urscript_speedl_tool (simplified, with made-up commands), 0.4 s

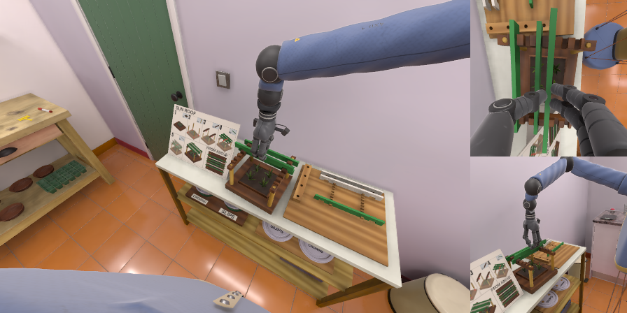R 114 507 531, 2 100 3, -57 4 -82, 4, tips 0 -14 175, 15 12 177, -15 12 177. Base. Camera 747, 0 71 71, 100 0 0

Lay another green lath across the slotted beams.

speedl(in_tool([-0.001, 0.000, 0.050, -0.03, -0.01, 0.00]), a=5)
rq_move(255)
set_thumb([0.000, 0.000, 0.000])
set_index([0.000, 0.000, 0.000])
set_middle([0.000, 0.000, 0.000])
set_base([0.000, 0.000, 0.000])
